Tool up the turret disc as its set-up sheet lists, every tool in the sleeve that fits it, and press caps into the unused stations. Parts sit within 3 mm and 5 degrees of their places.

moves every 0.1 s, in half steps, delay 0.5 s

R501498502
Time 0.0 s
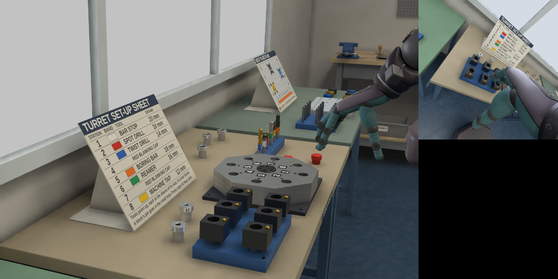C516 R574578505500600500414500550096t515488623i521606624m504606625r487607622l472604602e652488554

hold
Ri501500500r500489501l500498501
Ri502500500m501500500r500458494l502476507
Ri502500500m502500500r502437467l506446496
Rm502500500r503450448l507439468
Rl505462455
Rl501489465
Rl500501487
Rr500501495l501500495
Rl501501496
Rr500500498l501500498e486500505
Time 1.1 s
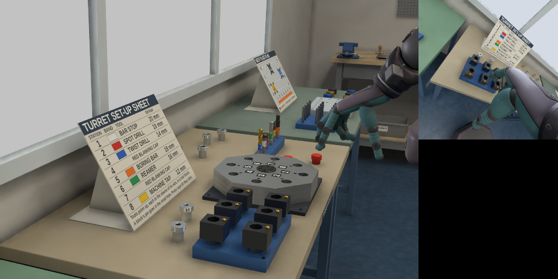C516 R574578505500600500414500550096t515488623i523605624m506606625r489543590l477549597e652488554

Rr500500499l500501499
hold
hold
hold
hold
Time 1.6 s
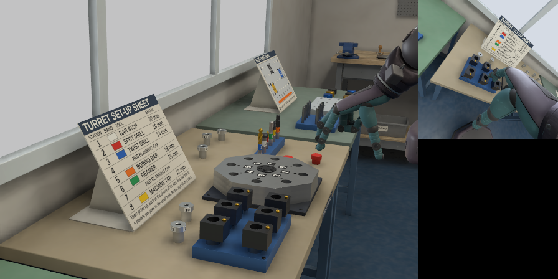C516 R574578505500600500414500550096t515488623i523606624m506606625r490540567l479538561e652488554

B499506500
B497518500
B494532500
B492544501
B491552501
B490556501
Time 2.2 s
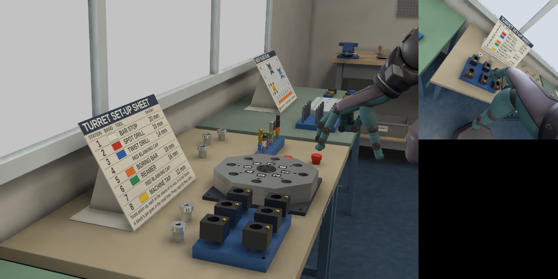C516 R574578505500600500414500550096t515488623i523606624m506606625r490540566l479539560e650487555

B490554501
B491548501
B493538500
B496526500
B498512500
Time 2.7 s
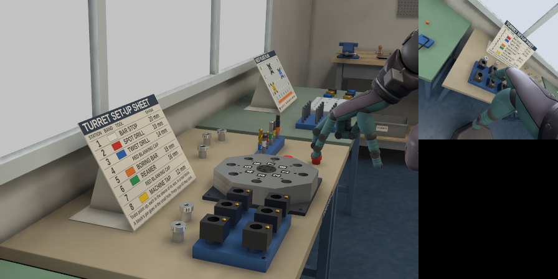C516 R568578489500600500413500550096t515488623i523606624m506606625r490540566l479539560e644487539

hold
hold
hold
hold
hold
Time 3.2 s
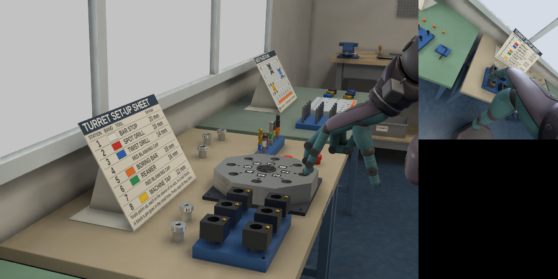C516 R561578467500600500413500550096t515488623i523606624m506606625r490540566l479539560e637487518

hold
hold
R499504520500490500500t500504501i500494501m500495500
R496512540500480500500t500512501i500485501m500488500
R493522570500466500500i501486501m500488500
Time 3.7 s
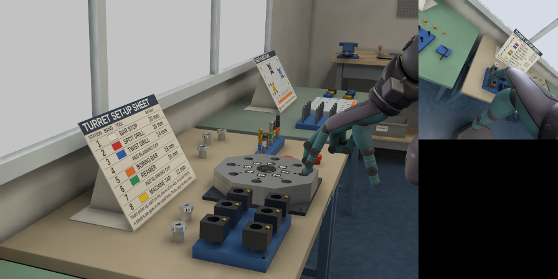C516 R561578467500600500413500550096t515488623i523606624m506606625r490540566l479539560e637487518

R489528594500454500500t500513500i501489500m500488500
R488536614500442500500t500511500i500496500m500489500
R484540628500434500500t500506500i500496500m500495500
R487544635498430500500t500505500i500496500m500495500
R487544633498430500500t500509500i500496500r500500499l500500499
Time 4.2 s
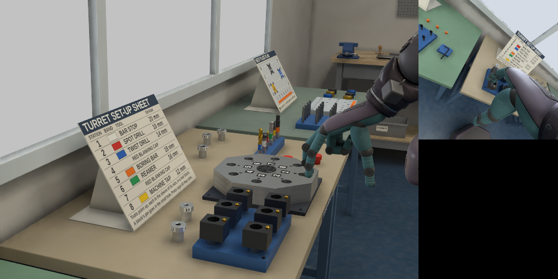C516 R560579470500600500411500545085t515496624i523594626m506598625r490540566l479539560e637486519

R491538617498440500500t500502500i500498500r499500500
R493530595500450502500r499500500
R495524579500458502500r500500501
R495522571500464500500
R494520565500468500500
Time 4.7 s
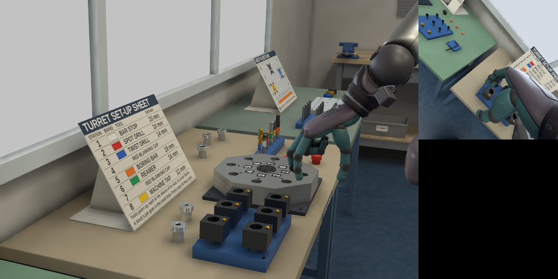C516 R557587493501600501400501505062t515508624i524585626m506586625r490540566l479539560e639479535

R494518558500472500500l500500501
R493514552500474502500
R496514550498476500500
R496514550498476500500r500500499e464512588
R495516552498474500500e463516598
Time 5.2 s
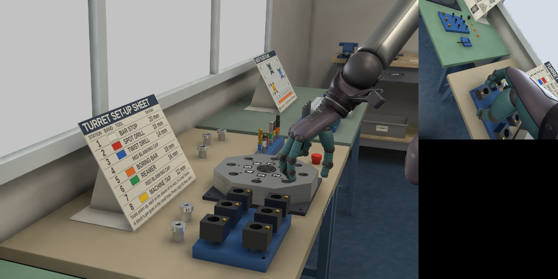C516 R555593511501600500404501471060t515510624i524584626m506584625r490540566l479539559e635476547

R495516554500472500500e462524612
R493518560500468502500e461534630
R492518564500468502500e466544642
R491518570500466502500e475558648
R490526588500456500500e481588683
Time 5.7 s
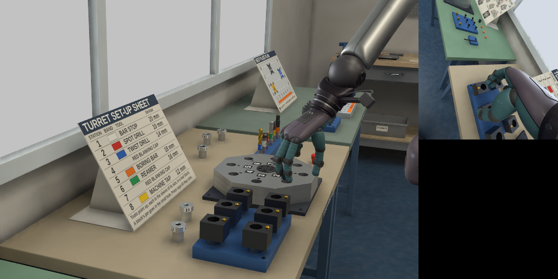C516 R554596521501600500411501455060t515510624i524584626m506584625r490540566l478539560e628477563

R489534611498444500500e490626712
R486540629498434500500e504660724
R485544634498432501500e516674698
R487556616498440501500e512660647
R492568591500452502500e502634598
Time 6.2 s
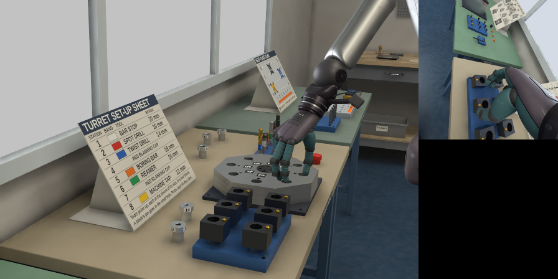C516 R552600533500600501423501436060t515510624i524584626m506584625r490540566l478539560e621484587

R496570557500470500500
R499562529500484500500
R501540511
hold
R502506500
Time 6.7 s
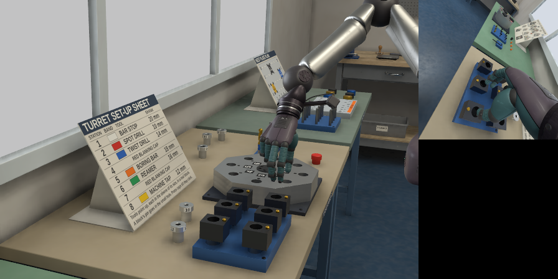C516 R549609557500600500456500410060t515510624i524584626m506584625r490540566l478539560e621512627

hold
hold
hold
hold
hold
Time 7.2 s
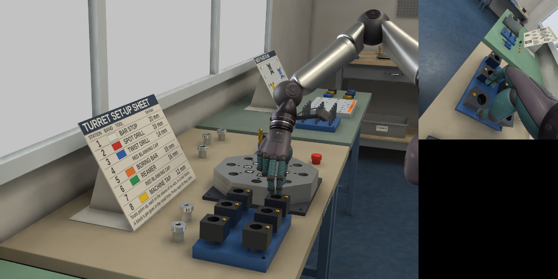C516 R549619563500600499465499406060t515510624i524584626m506584625r490540566l478539560e619526634

R504498499
hold
hold
R502498500
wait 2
R500510500
R500524500
R500542500
R500550500
R500548500
R502536499t500505500i500496500m500495500
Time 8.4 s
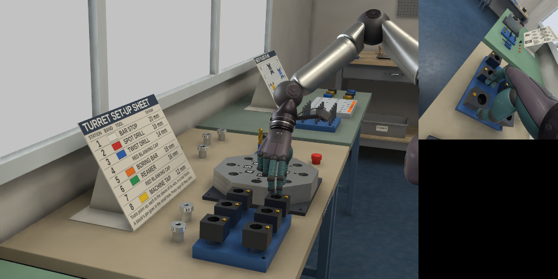C516 R549619563500600500465500406060t515510624i524584626m506584625r490540566l478539560e619526634

R502524499
Rt500505500i500495500m500495500
R502506500t500504500i500495500m500495500
Rt500504500i500495500m500495500
R502502500t500504500i500494500m500495500
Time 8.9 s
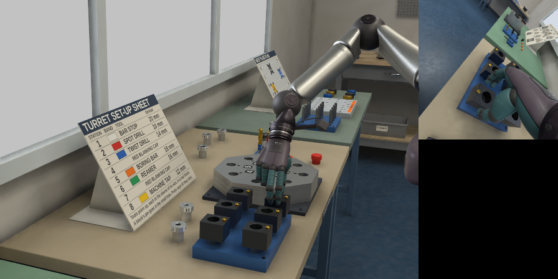C516 R549627563500600499465500406060t515510624i524584626m506584625r490540566l478539560e617530634

Rt500501500i500499500m500499500
Rt501513498i499493499m500493498r500500499l501500498
Rt502527494i498487497m500487496r500500497l501500497
Rt503535489i498482495m500483494
Rt503534490r500500497l501500497
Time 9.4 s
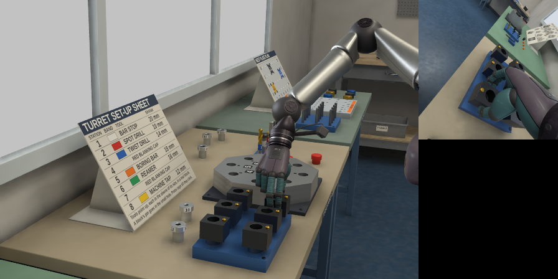C516 R549630563500600499465500406046t515516624i524576626m506576626r490540566l478539560e615532634

R502488500t503535489i499481496m499481494r500500497
R502470499l501500498
R504442501500502500500i498481496r500500497l500500498
R503408503500506502500
R507390512501520502500r500501497l500500498
R514400526500542500500
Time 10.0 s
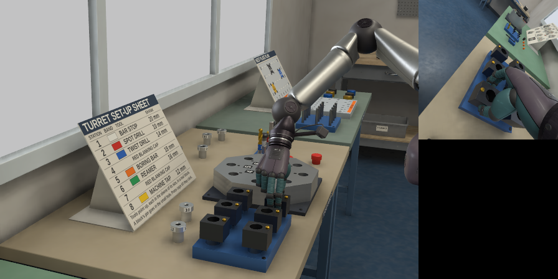C516 R549630563500600500465500406042t515518624i524575625m507575625r490540562l479539556e615532634

R519426540500562500500
R523454547500574500500m500482494r499501499l500501499
R524474551500578500500
R524484551500580500500
R524488551500580500500r500501499l500501499
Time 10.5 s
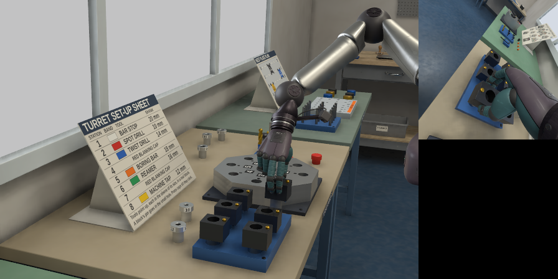C516 R549617564500600500460500408042t516518624i524575625m506575625r490540558l479539553e620525633

R524488551500580500500
R526488552500580500500
R526486554502580500500r500502499l500501499
R526486554502582500500
R524484553502582500500
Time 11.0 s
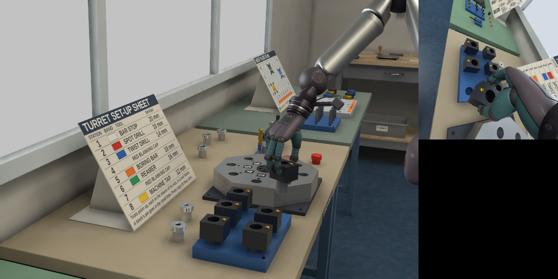C516 R553610573500600500420500440042t516518624i524575625m507575625r490541557l478540552e633503624

R524484553502582500500
R521482555502580500500
R521482555502580500500e480480384
R522482553502578500500e483490397
R524484551502576500500e481498402
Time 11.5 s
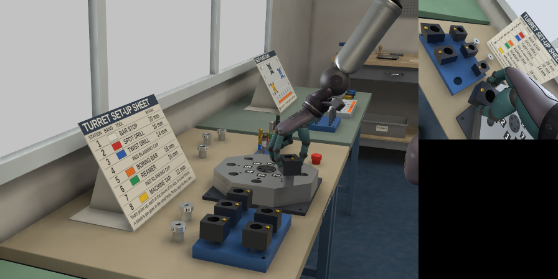C516 R558610583501600499400501491042t516518624i524575625m507575625r490543556l478542551e633485600

R525488548502572499500e475504401
R524488545500568498500e471510402
R520488542500564500500e470514414
R518490542500560500500e476512447
R518490542502560500500e483512479
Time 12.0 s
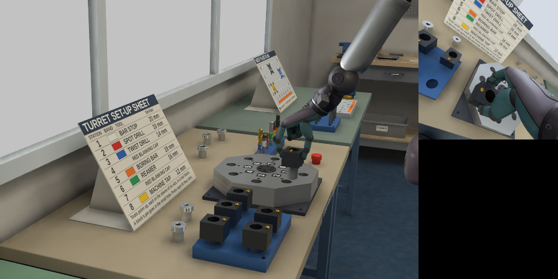C516 R562608594500600499411500546042t516518624i524575625m507575625r490543556l478542551e628478575

R522492545500566498500e484510504
R525490548500574498500e484510515
R527490548498578500500e481512518
R527490550500580500500e475512518
R527488550500580500500e473514518
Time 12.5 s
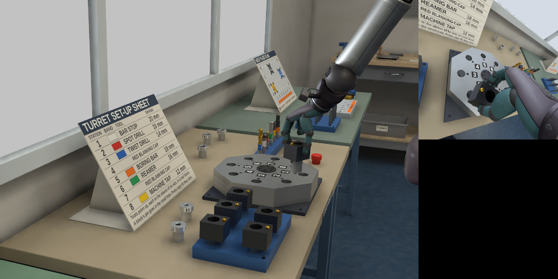C516 R566606603499600499441500581042t516518624i524575625m507575625r490543556l478542551e624479558

R527492550500580500500
R523504547498574500500
R521520540498562500500
R514534528500542500500
R509538515
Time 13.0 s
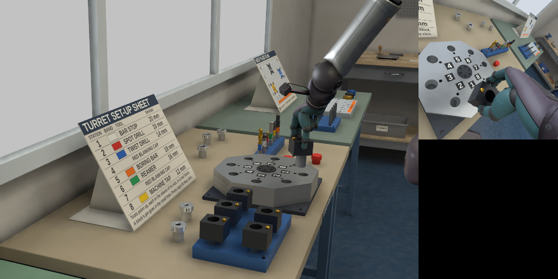C516 R570605613500600500489500599042t516518624i524575625m507575625r490543556l478542551e620480559

R505528505
R506512501500502500500
R504500501
hold
hold
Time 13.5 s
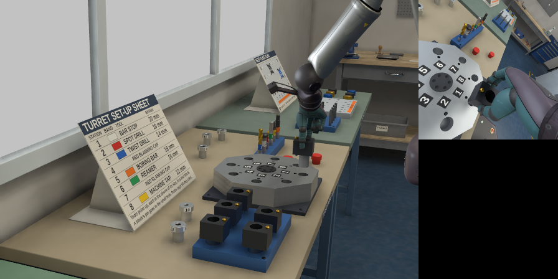C516 R574609621500600500532500595042t516518624i524575625m507575625r490543556l478542551e611485563

R501496502500502500500
R501500504500504500500
R501504504
R501508502
R502510500
R504516501
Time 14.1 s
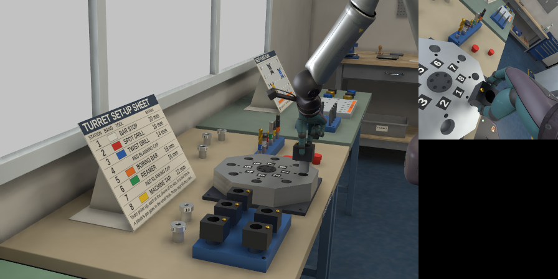C516 R574612621500600500534500594042t516518624i524575625m507575625r490543556l478542551e607488564

R504522501
R504530501
R504536501e465530493
R504538501e463532491
R504530501e468530494
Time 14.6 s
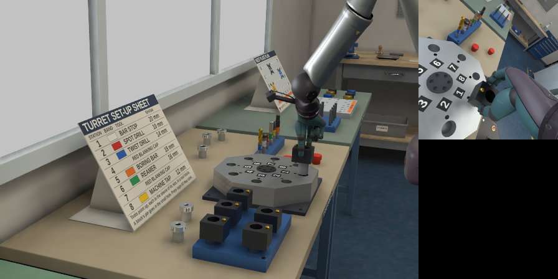C516 R574615622500600500536500593042t516518624i524575625m507575625r490543556l478542551e605489564

R504520501e480520499
R502508500e489512501
Re493506502
R502498500
hold
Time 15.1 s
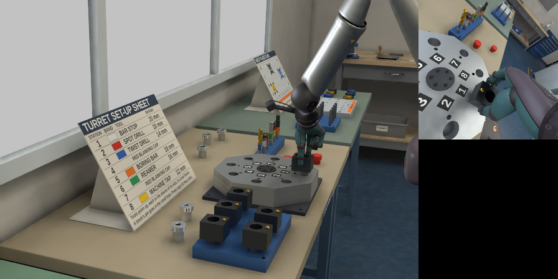C516 R574622622500600500536500593042t516518624i524575625m507575625r490543556l478542551e598494563

hold
R504502501t501519496i499491498m499491497
R504500501t501500500i500499500m500499500
Rt500498500i500502500m500502500
R502496500t500496500i500504500m500504500
R502480499t500491500i500510500m500510500r500499502l500499501
R500458498t500498500i500504500m500504500
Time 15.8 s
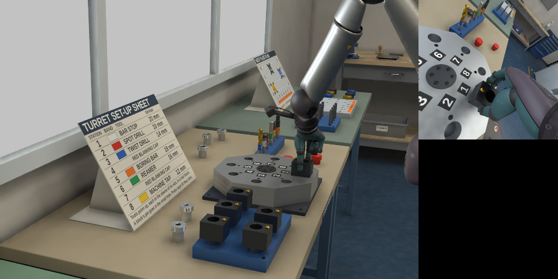C516 R574625622500600500536500593042t515518624i524575625m506575625r490543556l478542551e596496563

R496428493t500496500i500505500m500505500r500498506l501498505
R484410482r500499504l501499504
R459418457t500499500i500502500m500502500l500500504
R433440430r500500502l500499504e527482476
R412468408l501499504e494504466
R402488397r500500502e474520463
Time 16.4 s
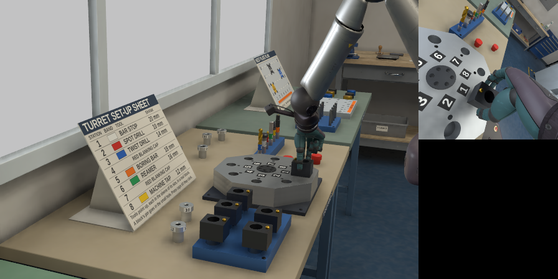C516 R574623622500600500536500593058t515510625i524583626m506583626r490543557l478541551e598494563

R399498392500498500500r500500502e464528462
R399500392r500500502e458534463
R399502392e455536474
R399502392r500499501e452542484
R397502392r500499501e450548487
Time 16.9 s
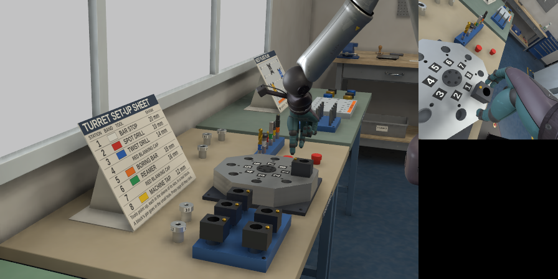C516 R565609612500600500536500593061t515509624i524584626m506585625r490541562l478539558e606488561

R399504394e446554493
R410520405e443560490
R427538422e441564497
R453552449e449558506
R476554471
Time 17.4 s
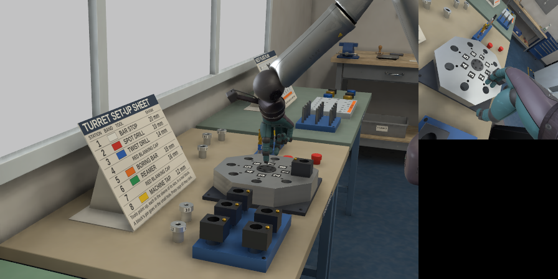C516 R544609591500600501535499594060t515509624i524584626m506585625r490541565l479539559e598494554

R492538490
R500520498
hold
hold
hold
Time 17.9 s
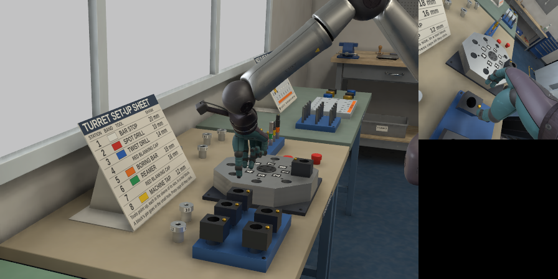C516 R526614573501600500535499594060t515509624i524584626m506585625r490540566l479539559e587506553

hold
R502512500
R502526500
R502544500
R502552500
R504548501
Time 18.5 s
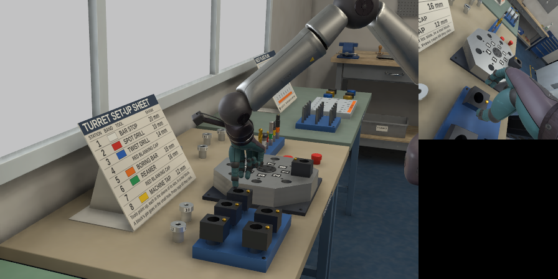C516 R525619571500600500535500594060t515509624i524584626m506585625r490540566l479539559e584509554

R504538501t500505500i500496500m500495500
R504524501
Ri500495500m500495500
R502506500t499504500i500495500m500495500
Rt499504500i500495500m500495500
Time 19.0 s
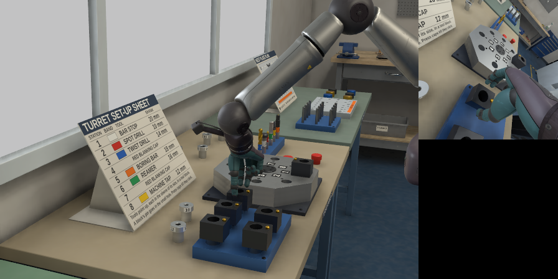C516 R525626571500600500535500594060t515509624i524584626m506585625r490540566l479539559e582513554

Rt500504500i500495500m500495500
Rt500504500i500499500m500500499
R502500499t501512498i499494499m500494498r500500499l500500499
Rt502525494i499488497m500487496r500500497l500500498
Rt503534489i498481495m499482494l501500497
